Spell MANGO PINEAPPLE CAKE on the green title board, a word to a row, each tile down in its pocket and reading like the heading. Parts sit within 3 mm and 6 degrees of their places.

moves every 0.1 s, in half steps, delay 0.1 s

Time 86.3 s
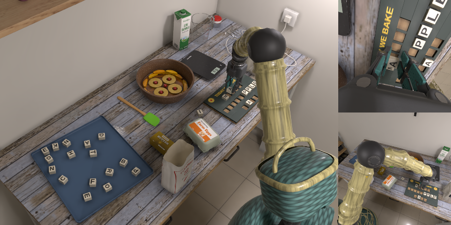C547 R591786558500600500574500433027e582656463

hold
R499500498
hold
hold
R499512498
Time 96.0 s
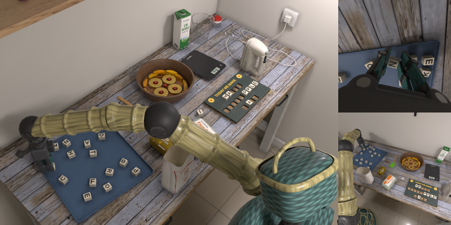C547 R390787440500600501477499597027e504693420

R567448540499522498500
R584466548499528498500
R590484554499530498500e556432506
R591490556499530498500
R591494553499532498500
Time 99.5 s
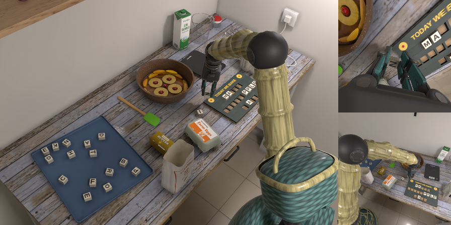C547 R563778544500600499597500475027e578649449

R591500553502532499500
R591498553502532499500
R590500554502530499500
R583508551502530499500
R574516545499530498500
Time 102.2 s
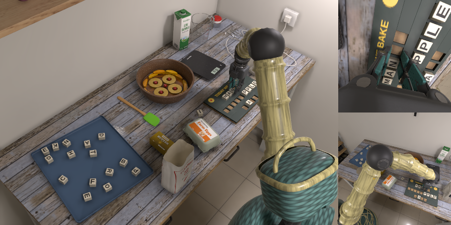C547 R596794564500600500574500433027e584661470

hold
R499504498
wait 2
R499504498498500501510
R499504498498500501509
R499502498500500500500
hold
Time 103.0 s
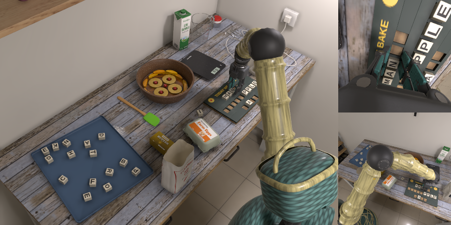C547 R596794564500600500574500433036e584661471

R499486498
R498466497
R482450488500494500500
R456446469500484500497
R434456452500476500500
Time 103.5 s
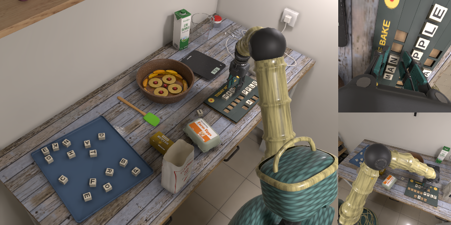C547 R594787562500600500576500435036e583656464

R417472442500468500500
R409486440500462500500
R406494439500460500500
R406498439500462500500
R406498439498462501500
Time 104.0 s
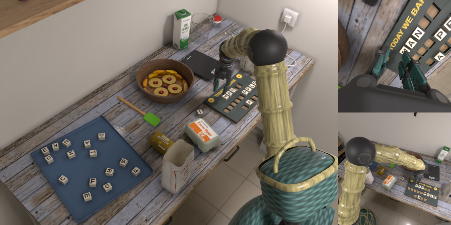C547 R570781547500600501593500463033e577650450

R406500439498462501500
R405500442498462501500
R405498442498462501500
R405498442500462500500
R404498440501462502500
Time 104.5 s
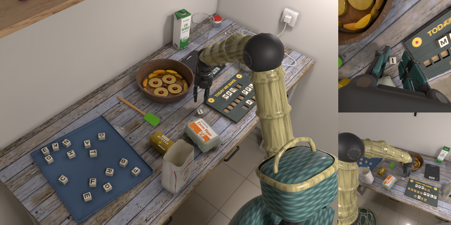C547 R544781531501600500600499499033e571647441

R403498441499462503500
R404498443498460501500
R405500445498460501500
R402500444498462501500
R403500446498462501500
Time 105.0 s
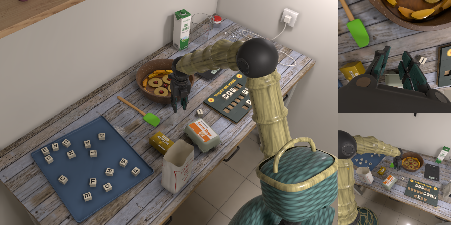C547 R518781515501600500593499536033e565647435

R403500446499462503500
R404500448499462503500
R403498446500462500500
R401498447500462500500
R401500447498462501500
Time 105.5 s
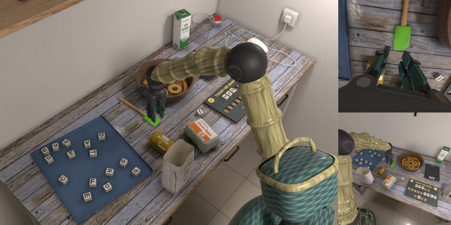C547 R491781500501600501575499567033e556650433

R401500450499462503500
R402500451499462503500
R401500450498462501500
R401500450498462501500
R401500450499462503500
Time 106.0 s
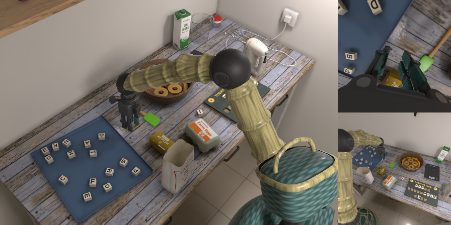C547 R464781487501600500546500589033e545656433

R400500452499462503500
R400498452501462502500
R400500452501462502500
R399500451499460503500
R400500452498462501500
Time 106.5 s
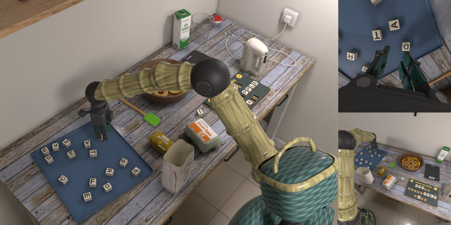C547 R436781473500600500511500599033e532666433

R400500455500462500500
R397502455501462502500
R399500454499462503500
R400500455499462503500
R399500458499462503500
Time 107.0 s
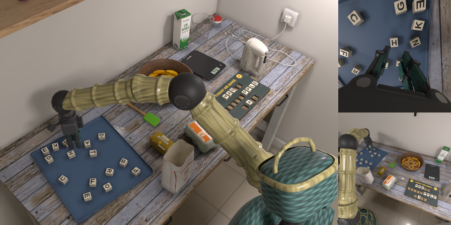C547 R408781461501600500475500597033e515683432

R402504459501460502500
R410506460501462502500
R427512468499464503500
R448520479499468503500
R469524489501476502500
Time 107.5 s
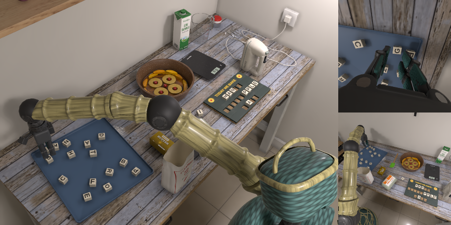C547 R385783451500600500442500582033e500704429

R487520494500482500500
R496512498500486500500
R500506500
R503504501
hold
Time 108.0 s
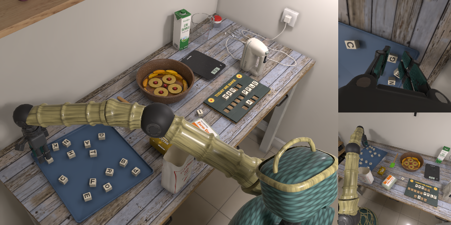C547 R382787450501600500432500574033e498707429

hold
hold
R500512500
R502522499
R502528499
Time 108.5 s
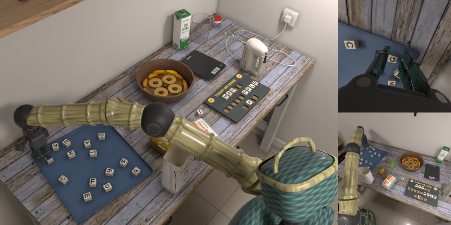C547 R382789450500600500432500574033e498708430

R500526500
R500522500
R500516500
R502510499
hold
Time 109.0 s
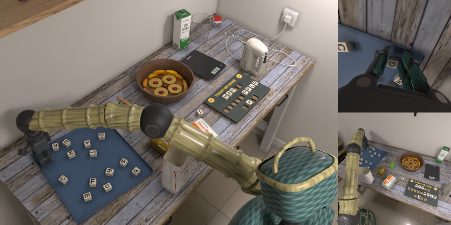C547 R382795450501600500432500574033e498710430

hold
R499500498498500501467
hold
R500500500
hold
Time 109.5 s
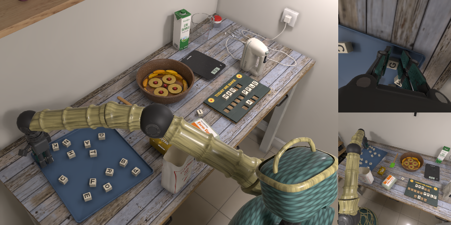C547 R382795450500600499432501574027e498710431

hold
hold
R500476500
R504452502501502502500
R524434511503508501500
R548434519502516499500
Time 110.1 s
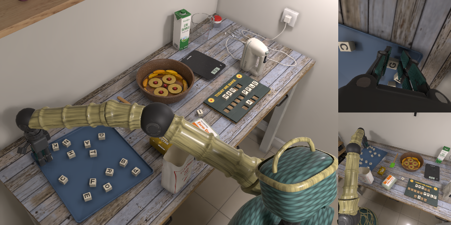C547 R383789450499600500433499575027e501704430

R573448532499526498500
R592466539497534499500
R599482543499536498500
R602490544499538498500
R600496545499538498500
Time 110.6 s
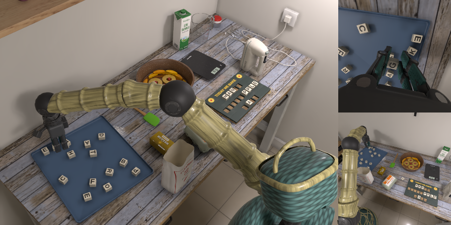C547 R405779460499600500457500590027e519680434

R602498548501538497500
R602498548501538497500
R601498549499538498500
R601500549499536498500
R601500549501536497500e551458494
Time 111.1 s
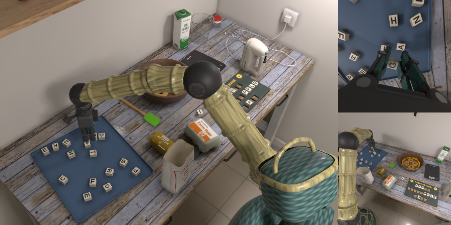C547 R433778473499600500491500600027e536664437

R600498548501538497500
R597498547501538497500
R599500550501538497500
R599500553500538500500
R599498550500536500500
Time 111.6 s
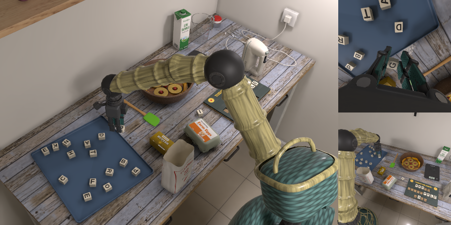C547 R461779487500600500527500596027e550655436

R599498550501536497500
R597500551501538497500
R596500552501538497500
R596498552501536497500
R597498554500536500500
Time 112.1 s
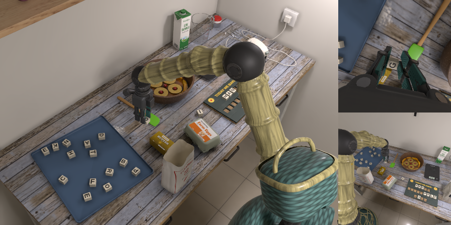C547 R488778501500600500559500581027e562649437

R597500554500536500500
R597500554501538497500
R597500554501538497500
R594498554502536499500
R595498555502536499500
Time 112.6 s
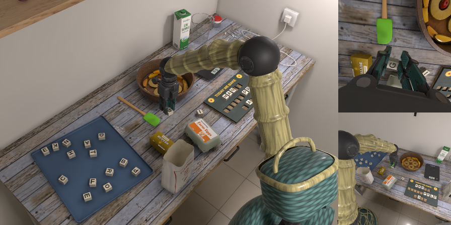C547 R514778515499600500583501555027e572646439

R596500557501538497500
R593500556501538497500
R593498556500536500500
R595498558500536500500
R595498558502538499500
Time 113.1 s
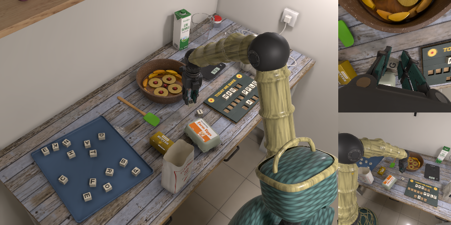C547 R541778531499600500597501523027e579646445

R592500557501538497500
R592500557501536497500
R593500559501536497500
R594500561502538499500
R591500560502538499500
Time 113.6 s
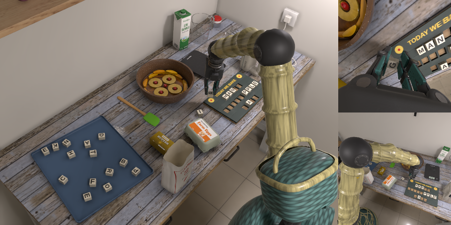C547 R567778547500600500599500488027e584649453

R591500560500536500500
R592500562500536500500
R592502562501538497500
R584506556501538497500
R572512549502536499500
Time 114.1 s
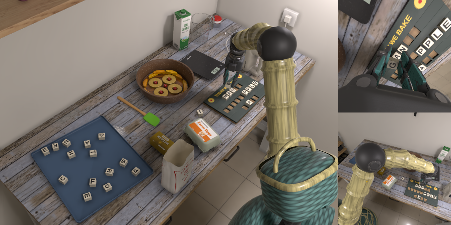C547 R592779564500600499588500453027e589656465

R553524535502530499500
R533530522502524499500
R513526509502518499500
R503516501500510500500
R501508497500504500500
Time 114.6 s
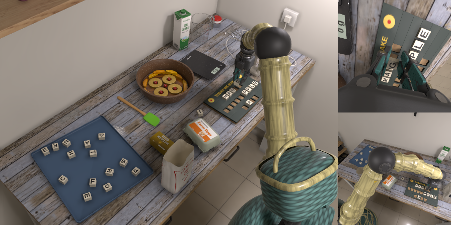C547 R602785571500600500575500434027e589661472

R499504498
hold
hold
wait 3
R498498497
hold
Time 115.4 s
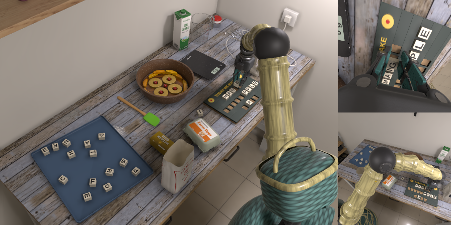C547 R602786571500600500575500433027e588661472

hold
hold
R499506498
R498514497500502500500
R498518497
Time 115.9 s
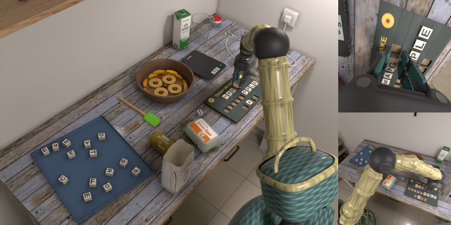C547 R602788570500600500574500433027e588662472

R499516498
R499516498
R499516498
R500512500
R502510499
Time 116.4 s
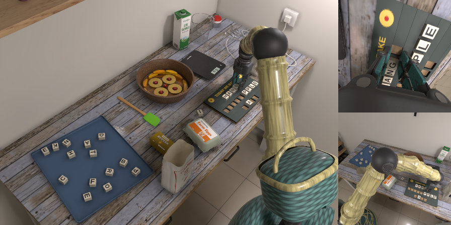C547 R602792570499600500574500433027e588663474

R500514500
hold
R500516500
hold
hold
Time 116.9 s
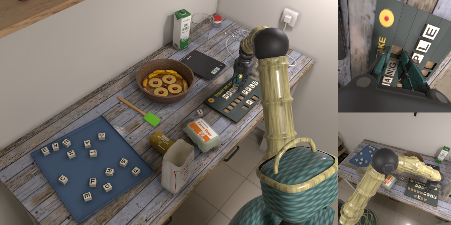C547 R602792570499600499574500433027e589663475

R499514498
R499512498
R499502498
R499490498
R499484498
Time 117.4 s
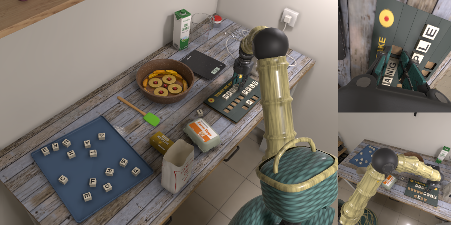C547 R602792570500600500574500433027e588663474

R501482497
hold
R500496500
hold
hold
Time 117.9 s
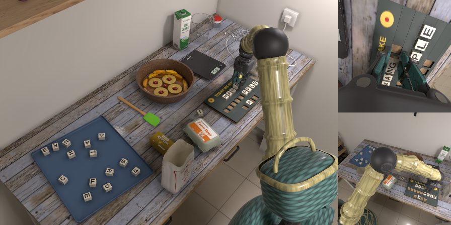C547 R602789570500600500574500433027e588662473

hold
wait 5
R499504498500498500500
R499508498
R501510497
R499510498
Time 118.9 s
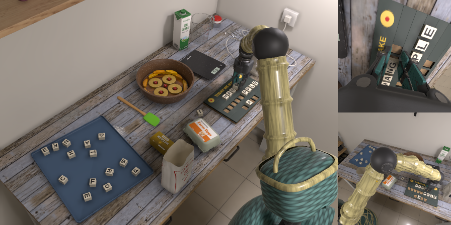C547 R602791570500600500575500433027e588663474

R499510498
R500510500
R502510499
R500512500
hold
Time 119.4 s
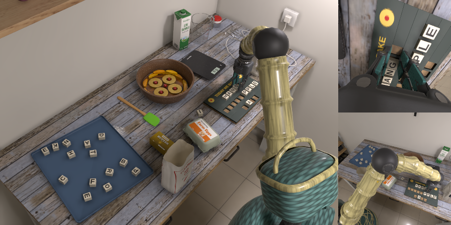C547 R602792570499600499575500433027e589663475

hold
R501500497
R501490497
R499484498
R499482498
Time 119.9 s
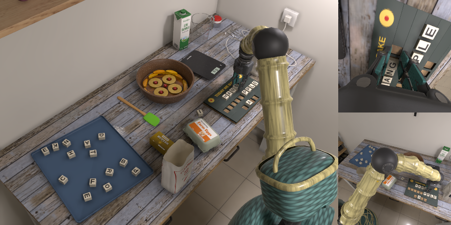C547 R602791570500600500575500433027e588662473

R500488500
hold
hold
hold
hold
R501504497
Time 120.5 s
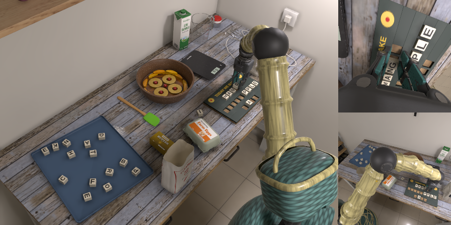C547 R602789570500600500575500433027e588662473

R502510499500498500500
R500512500
R500512500
R499510498
R499508498
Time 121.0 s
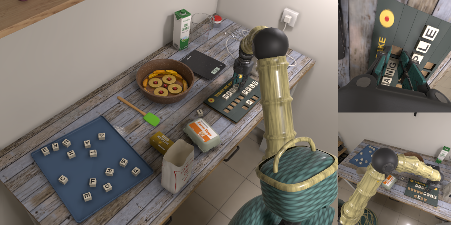C547 R602792570500600500575500434027e589663475

R498510497
R498510497
R495506496
hold
hold
